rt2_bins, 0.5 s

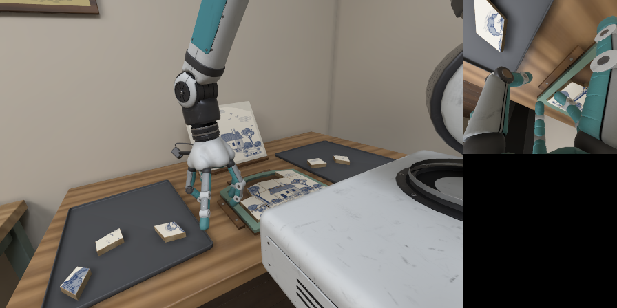R 409 169 72, -9 -6 -99, -30 -95 9, 53, tips 0 -34 146, 112 -36 130, 21 29 146, -20 27 146, -113 -37 129. Base. Camera -8 317 341, 86 -38 -34, -43 -90 -9

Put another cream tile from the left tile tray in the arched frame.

0 122 218 128 137 114 132 172 128 128 128 128 128 128 127 127 128 128 129 128 127 127 127 128 128 128
